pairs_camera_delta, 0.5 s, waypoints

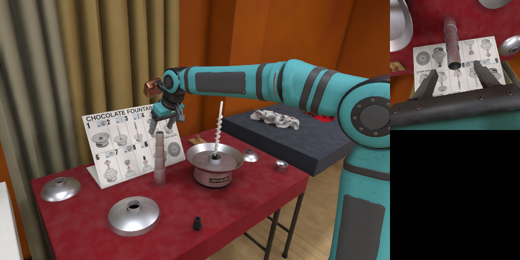R -130 -7 957, -35 69 63, -71 25 -66, 76. Camera 637, 5 -92 -40

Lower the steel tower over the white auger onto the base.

position x=-10 y=+40 z=+27
